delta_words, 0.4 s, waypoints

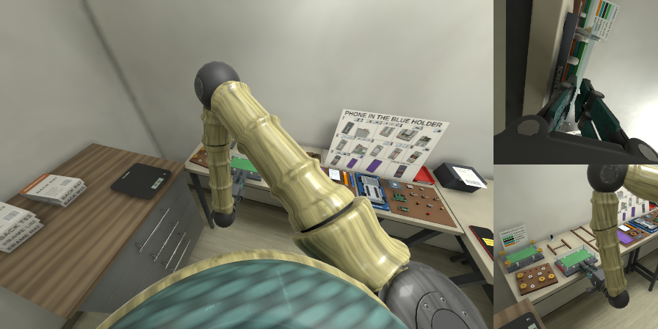R -27 622 536, 28 -4 96, -1 -100 -4, 9. Base. Head -19 46. Camera 664, 0 72 69, 100 0 0

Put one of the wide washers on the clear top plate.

R left 1 near 3 tipaway 0 open 6 B500500500 E501500
